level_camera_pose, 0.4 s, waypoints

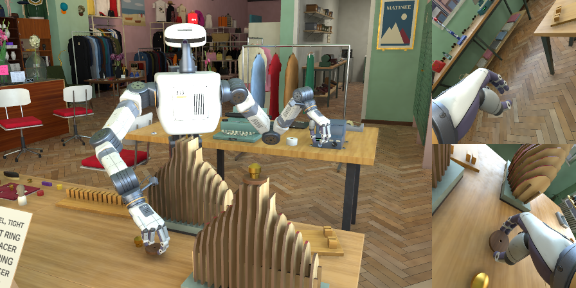R -195 603 1057, 1 100 -1, 78 -1 -63, 51, tips 15 10 124, 23 76 125, 7 75 125, -10 41 57, -21 41 52. L 451 431 1658, 0 100 0, -65 0 76, 23, tips 15 -28 124, 23 -66 126, 6 -66 125, -10 -40 66, -22 -39 60. Base. Camera 637, 0 26 97, 100 1 0
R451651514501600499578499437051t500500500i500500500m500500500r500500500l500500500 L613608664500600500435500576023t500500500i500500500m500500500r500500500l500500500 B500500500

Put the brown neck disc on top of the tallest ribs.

R448634525501600499578499437036t501513500i500494499m500494499r500501499 L613608665500600500435500576023t500501500i499500500r500500501
